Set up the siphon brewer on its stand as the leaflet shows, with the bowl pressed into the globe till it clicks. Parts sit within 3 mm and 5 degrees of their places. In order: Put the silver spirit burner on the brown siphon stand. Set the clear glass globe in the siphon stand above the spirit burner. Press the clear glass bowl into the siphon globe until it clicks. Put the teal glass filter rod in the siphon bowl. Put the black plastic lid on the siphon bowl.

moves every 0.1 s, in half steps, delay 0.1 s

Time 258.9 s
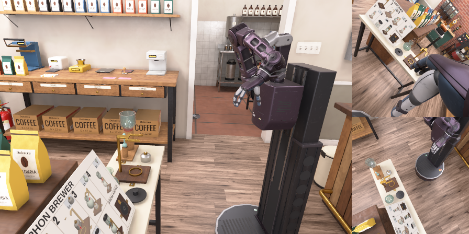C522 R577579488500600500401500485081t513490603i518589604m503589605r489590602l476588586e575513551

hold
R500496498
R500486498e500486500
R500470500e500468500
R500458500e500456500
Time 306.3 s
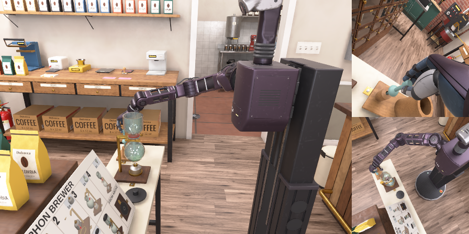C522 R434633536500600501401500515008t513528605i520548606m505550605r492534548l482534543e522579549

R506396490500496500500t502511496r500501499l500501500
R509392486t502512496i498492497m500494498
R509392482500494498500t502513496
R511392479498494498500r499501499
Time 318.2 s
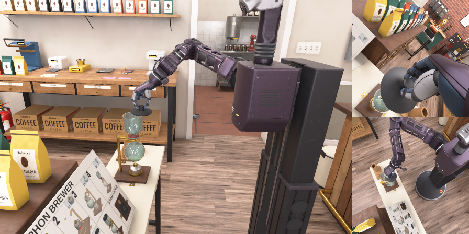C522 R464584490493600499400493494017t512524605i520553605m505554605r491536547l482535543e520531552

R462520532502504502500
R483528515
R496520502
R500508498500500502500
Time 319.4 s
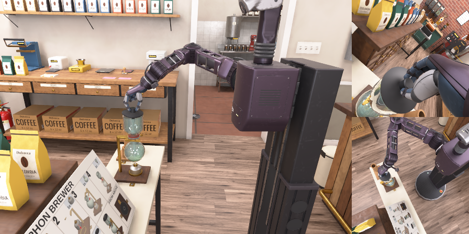C522 R455590498490600499401490497017t512524604i520553605m505554605r491536547l482535543e521536554

R504504496500500494500
R500504496500500492500
R496504498500500490500
R496502498500500490500
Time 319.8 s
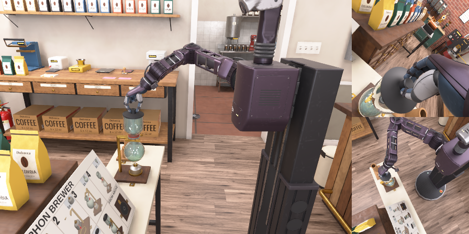C522 R455592498494600499400494497017t512524604i520553605m505554605r491536547l482535543e520536553

R498502498500500494500
hold
hold
hold
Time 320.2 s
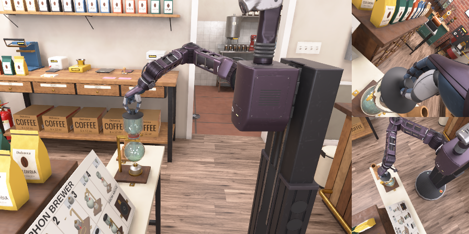C522 R454592498499600499400499496017t513524604i520553605m505554605r491536547l482535543e519536552

Rt501507498i499496499m500496499
R500496498t500499500i500499500m500499500
Rt500498500i500502500m500502500
R502494498t500497500i500504500m500504500
R502484498t500491500i500512500m500511500r500500501l500500501
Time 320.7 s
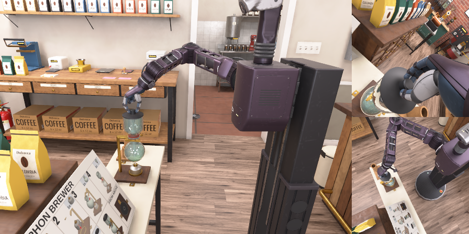C522 R454592498499600499400499496021t512521604i520554605m505555605r491536547l482535543e519536552

R504470500r501497503l500500503
R510462510t500495500i500506500r500499505l500499503
R517460525r500499503l501498505
R528470547r500500502l501498503e548498532
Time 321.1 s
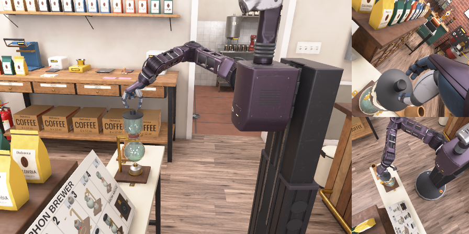C522 R455586499499600499400499496039t512514605i520565606m505565605r492534551l481534546e521534553

R537480568r500500502l501499502
R542486574500500498500l500500502
R539488566r500500502
R530490549r500500502
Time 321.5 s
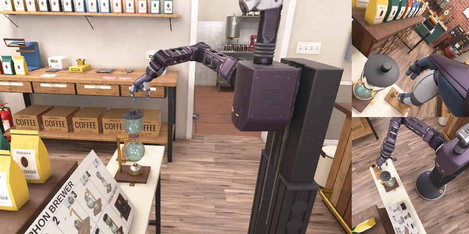C522 R463582513499600499400499496039t512514604i520565606m505565605r492534553l482533549e533536561

R519492531
R509496514r500500501
Rr500500501
hold
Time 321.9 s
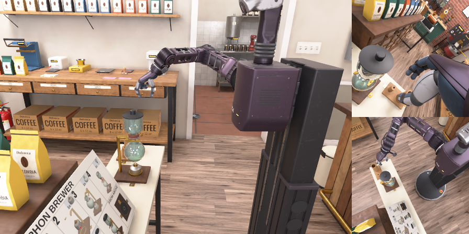C522 R466581520499600499400499496039t512514604i520565606m505565605r492534555l482533550e541540565

hold
hold
hold
hold
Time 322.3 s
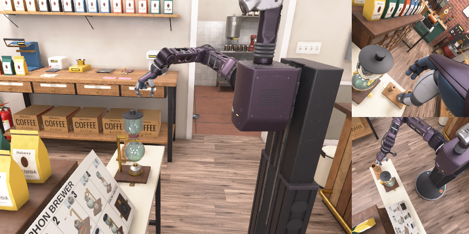C522 R466581520500600499400500496039t512514604i520565606m505565605r492534555l482533550e541540565

hold
hold
hold
hold
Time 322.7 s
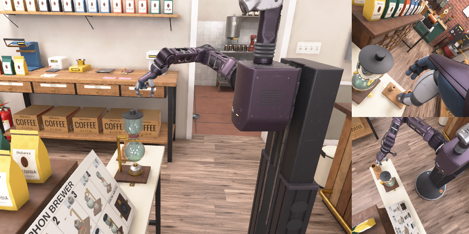C522 R466581520500600499400500496039t512514604i520565606m505565605r492534555l482533550e541540565

done
